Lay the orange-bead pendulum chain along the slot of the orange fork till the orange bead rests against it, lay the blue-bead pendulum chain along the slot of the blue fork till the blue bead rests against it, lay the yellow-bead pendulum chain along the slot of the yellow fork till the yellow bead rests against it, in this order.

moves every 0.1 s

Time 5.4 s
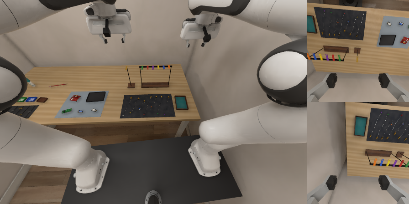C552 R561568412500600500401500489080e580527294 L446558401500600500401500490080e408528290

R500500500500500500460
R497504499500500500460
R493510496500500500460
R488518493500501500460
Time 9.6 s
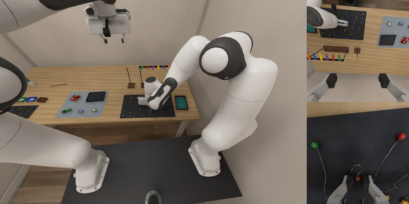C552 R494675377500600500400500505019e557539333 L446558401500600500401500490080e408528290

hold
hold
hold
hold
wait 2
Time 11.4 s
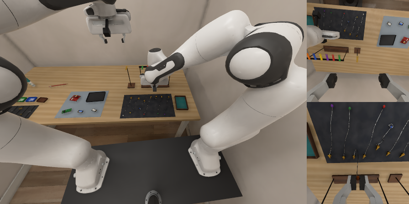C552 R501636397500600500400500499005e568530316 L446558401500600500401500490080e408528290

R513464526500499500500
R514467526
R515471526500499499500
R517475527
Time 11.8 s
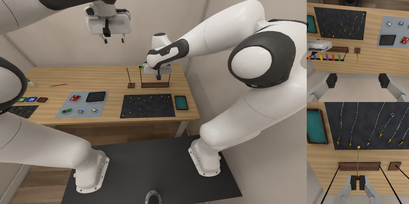C552 R507622409500600500400500497005e570529315 L446558401500600500401500490080e408528290

R518479526499499500500
R521482525
R524485523
R526487521
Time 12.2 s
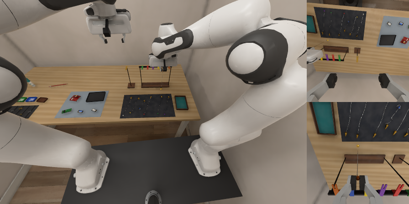C552 R517614420500600499400500496005e572530318 L446558401500600500401500490080e408528290

R527490518
R526492513
R522494510
R518495507
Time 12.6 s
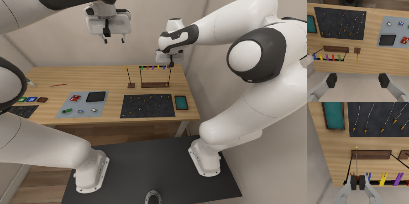C552 R528611425500600500400500496005e573530318 L446558401500600500401500490080e408528290

R512498505
R507499504
R503500502
hold
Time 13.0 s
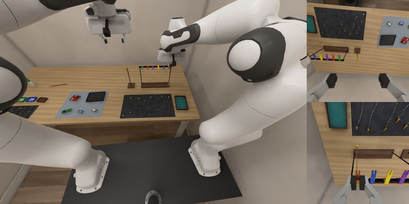C552 R531611427500600500400500496005e574530318 L446558401500600500401500490080e408528290

hold
R500500500
hold
hold
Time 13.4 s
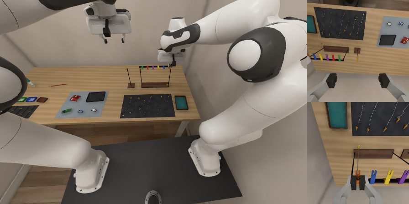C552 R531611427500600500400500496005e574530318 L446558401500600500401500490080e408528290

R500503502
R499507504
R498510506
R498511507
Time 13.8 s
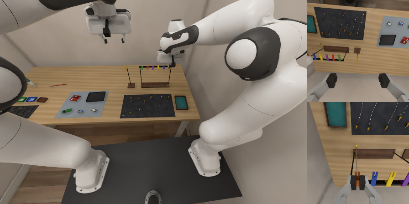C552 R530614429500600499400500496005e574531321 L446558401500600500401500490080e408528290

R499509508501500500500
R500507508
R500506507
R500505508
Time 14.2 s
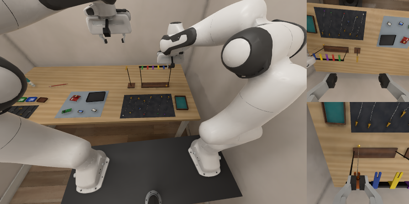C552 R530617432500600500400500496005e573532324 L446558401500600500401500490080e408528290

R500504507
R500504505
R500503503
hold
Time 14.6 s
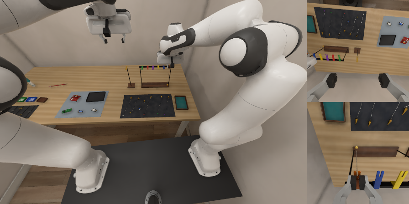C552 R530618434500600500400500496005e573533327 L446558401500600500401500490080e408528290

hold
hold
R500501500500500500514
hold
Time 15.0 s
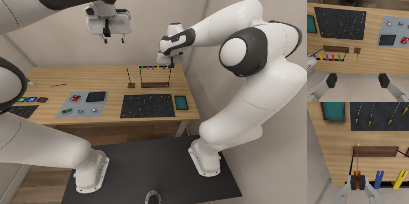C552 R530618434500600500400500496005e573533327 L446558401500600500401500490080e408528290

hold
hold
hold
hold
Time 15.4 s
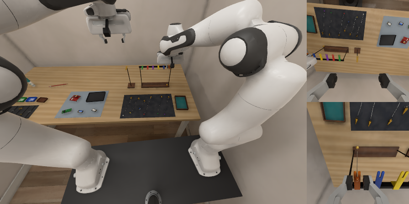C552 R530619434500600500400500496019e573533327 L446558401500600500401500490080e408528290

hold
hold
R500495496 L493500499
R499491491 L484500498
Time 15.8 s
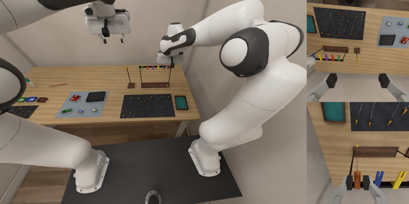C552 R530617433500600500400500497019e573532326 L443558401500600500401500490080e408528290

R492491483500498500500 L474499497
R483497477500496500500 L467500497
R474503472500493500500 L461500496
R469509469499491500500 L459500495
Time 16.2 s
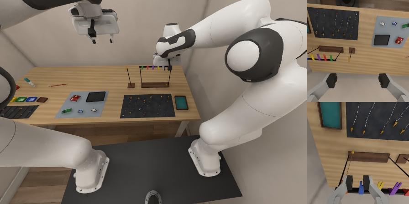C552 R521617422500600500401500488019e573530320 L428558399500600500401500490080e405527285

R468516470499490500500 L464500496
R469521472500490500500 L471500497
R470524472500490500500 L481500498
R470525472500490500500 L487500499
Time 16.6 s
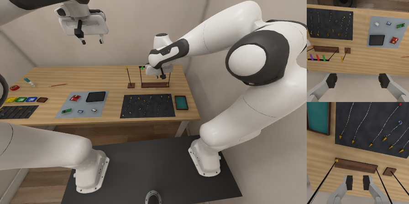C552 R508626409500600500404500473019e570530317 L417558398500600500401500490080e404527282

R471527473500490500500
R472528473500490500500 L499500500
R472529473500491500500
R472529474500491501500
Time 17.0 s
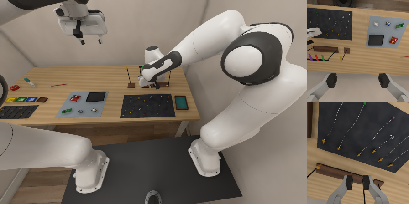C552 R495639397501600500409500459019e566531320 L416558398500600500401500490080e403527281

R472529474500490501500
R472529475500490500500 L500500500
R472529474500490500500
R473529474500490501500
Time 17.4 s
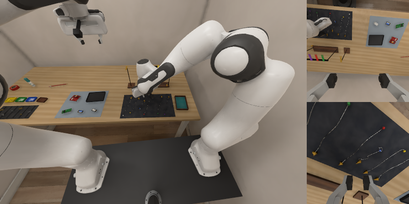C552 R482652385500600500417500445019e561535326 L416558398500600500401500490080e403527281

R474528475500490501500
R475527477500490500500
R479522480501490500500
R483517484501491501500
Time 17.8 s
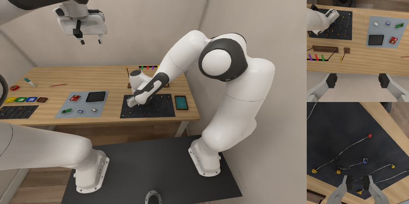C552 R472663376501600500426501433019e554540332 L416558398500600500401500490080e403527281

R488511490500493501500
R493507494500495501500e498505508
R497503497500497500500e501503505
hold
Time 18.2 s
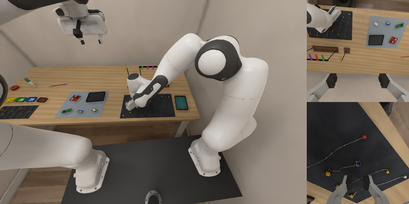C552 R469666373500600500431501428019e552542335 L416558398500600500401500490080e403527281

hold
hold
hold
hold
R501507500
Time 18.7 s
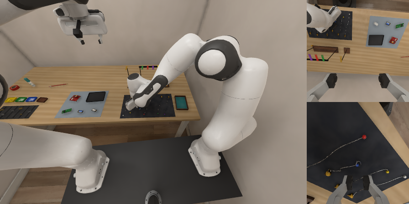C552 R469666373500600500431500428019e552542335 L416558398500600500401500490080e403527281

R501515501
R501519501
R501517501
R500513499
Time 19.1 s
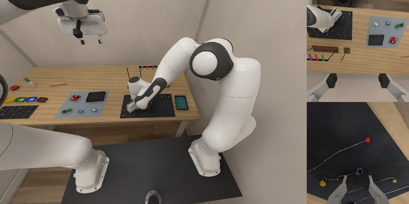C552 R470673373501600500431500428019e550546338 L416558398500600500401500490080e403527281

R500508500
R500504500
hold
hold
